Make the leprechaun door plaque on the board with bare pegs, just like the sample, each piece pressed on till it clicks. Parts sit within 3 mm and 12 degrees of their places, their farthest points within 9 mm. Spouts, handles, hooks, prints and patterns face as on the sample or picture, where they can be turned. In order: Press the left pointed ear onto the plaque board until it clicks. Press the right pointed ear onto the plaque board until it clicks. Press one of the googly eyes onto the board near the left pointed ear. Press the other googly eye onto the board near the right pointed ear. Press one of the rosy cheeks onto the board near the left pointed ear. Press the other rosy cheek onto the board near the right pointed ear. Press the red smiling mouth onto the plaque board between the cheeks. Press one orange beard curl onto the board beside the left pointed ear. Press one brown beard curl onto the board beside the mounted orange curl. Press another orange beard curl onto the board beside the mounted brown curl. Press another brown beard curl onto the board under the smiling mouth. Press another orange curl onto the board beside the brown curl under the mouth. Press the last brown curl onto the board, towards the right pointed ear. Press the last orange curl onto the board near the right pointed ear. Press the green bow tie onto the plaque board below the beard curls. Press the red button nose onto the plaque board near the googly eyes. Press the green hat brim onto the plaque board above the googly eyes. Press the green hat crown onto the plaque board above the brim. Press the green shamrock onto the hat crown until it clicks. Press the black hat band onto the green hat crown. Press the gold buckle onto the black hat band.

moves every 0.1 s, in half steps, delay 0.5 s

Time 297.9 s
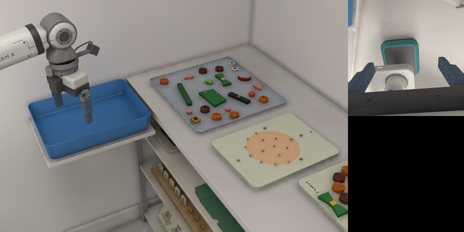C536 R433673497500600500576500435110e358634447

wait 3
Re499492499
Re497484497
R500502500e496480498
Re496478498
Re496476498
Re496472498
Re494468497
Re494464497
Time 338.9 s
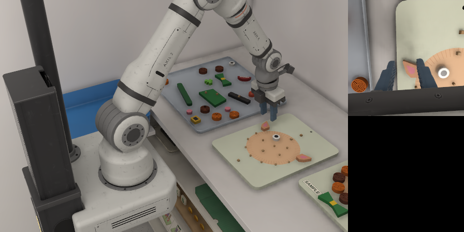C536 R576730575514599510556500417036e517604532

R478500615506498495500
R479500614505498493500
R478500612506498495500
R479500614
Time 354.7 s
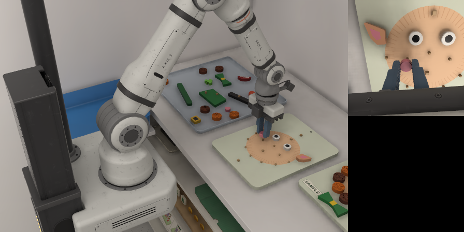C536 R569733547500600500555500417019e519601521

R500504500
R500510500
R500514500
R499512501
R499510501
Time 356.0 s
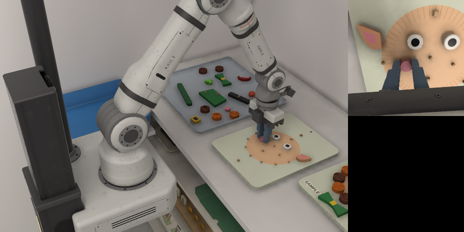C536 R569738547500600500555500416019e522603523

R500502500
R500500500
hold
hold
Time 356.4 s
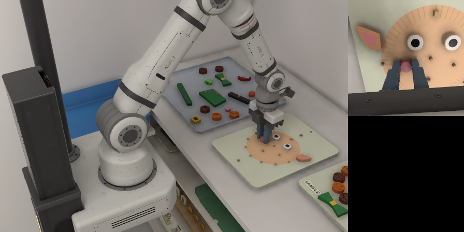C536 R570738547501600501555500416019e523604523

R500500500500500500510
R500500500500500500507
hold
hold
R500490500
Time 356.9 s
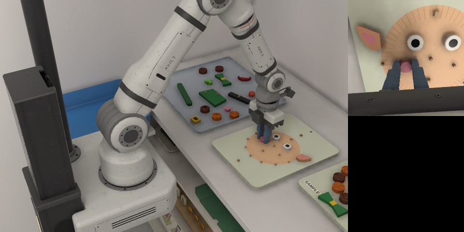C536 R570738547500600500555500416019e523604523

R500474500
R492464512500494500500
R480466537500484500500
R466476564500474500507
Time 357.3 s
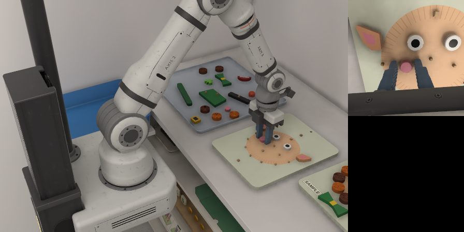C536 R570738547500600500555500416026e523604523

R458484585500464500500
R452492593500460500500
R449498595500458500500
R449500595500458500500
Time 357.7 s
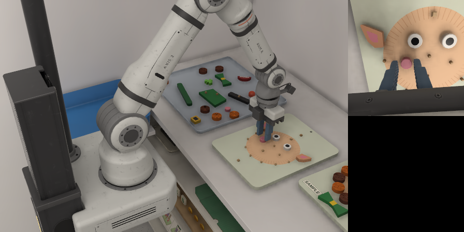C536 R568733549500600500557500418026e518600523

R449500595500458500500
R454502591501458501500
R458504582501458501500
R466506566501464501500
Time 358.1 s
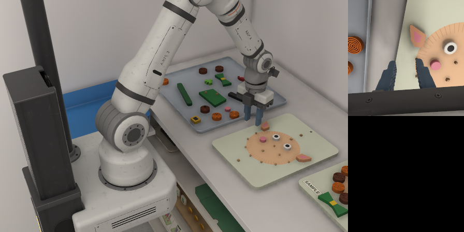C536 R560730566500600500576500435033e512600531

R475506547501474499500
R486506526501484499500
R495504510
hold
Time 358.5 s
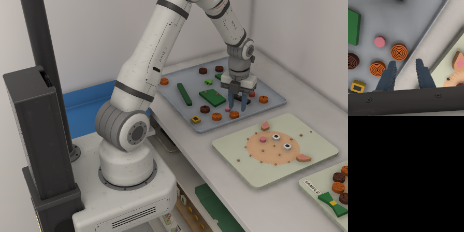C536 R549730586500600500592500462033e507603541

hold
hold
R499518499500504500500
R499536501500508500500
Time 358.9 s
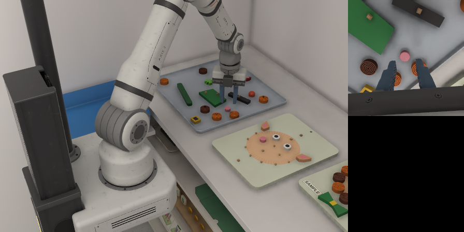C536 R545732594501600500597499477033e506605545

R499540501
R500528500
R499516499
R500510500
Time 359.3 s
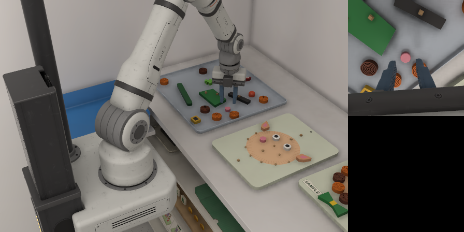C536 R545732594501600501597499478033e506605545

hold
hold
R500498500500500500467
hold
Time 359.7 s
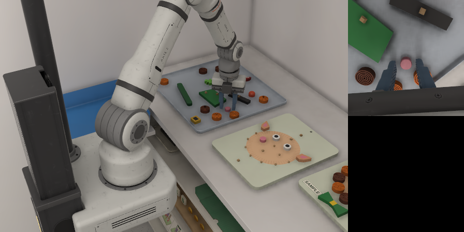C536 R545739594501600500597499474033e508608548

R500500500
hold
hold
hold
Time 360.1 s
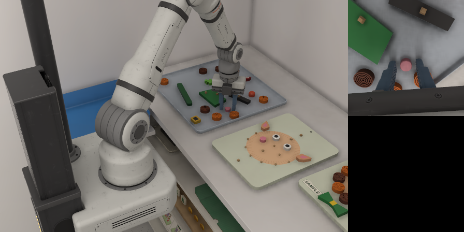C536 R545740595501600500597499474033e509609549

R499496499
R499478499
R502458496
R512452475
